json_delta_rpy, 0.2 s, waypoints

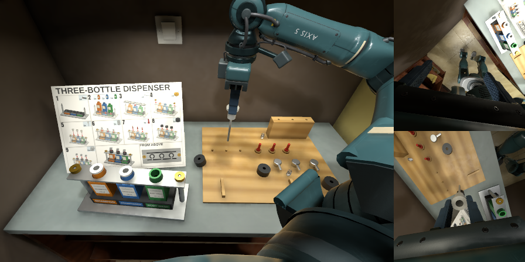R 371 -356 284, 0 -1 -100, -66 76 -1, 30. L 331 253 542, 0 0 -100, 0 -100 0, 110. Base. Head -35 41. Camera 98 -48 548, 61 -43 -66, -58 -82 0

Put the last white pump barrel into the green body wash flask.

{"right": {"position": {"x": 8.9, "y": 68.2, "z": 3.0}, "rotation": {"roll": 0.4, "pitch": -0.3, "yaw": 0.0}, "grip": 0.22}, "left": {"position": {"x": 0.1, "y": -0.2, "z": 0.4}}, "base": {"forward": -0.2, "left": -0.1, "turn_left": 0.0}, "head": {"pan": 0.1, "tilt": -0.1}}
